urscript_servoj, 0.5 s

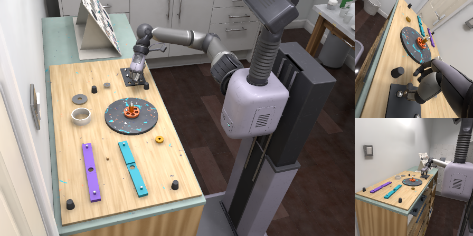R joints 127 110 65 109 -67 -81 -55, 350 -368 37, 1 1 -100, 54 84 1, 12, tips 14 22 90, 14 57 91, 5 37 62, -8 34 55. Torso joints 719. Base. Camera 615 756 898, -28 -69 -67, -95 30 9
servoj([2.2083, 1.9116, 1.1360, 1.8956, -1.1719, -1.4203, -0.9679])
rq_move(217)
set_thumb([0.014, 0.022, 0.090])
set_index([0.014, 0.057, 0.091])
set_middle([0.005, 0.037, 0.062])
set_ring([-0.008, 0.034, 0.055])
set_torso([0.719])
set_base([0.000, 0.000, 0.0000])

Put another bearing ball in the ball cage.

servoj([2.2049, 1.9371, 1.1553, 1.8204, -1.1610, -1.5026, -1.0927])
rq_move(218)
set_base([0.000, 0.000, -0.0001])
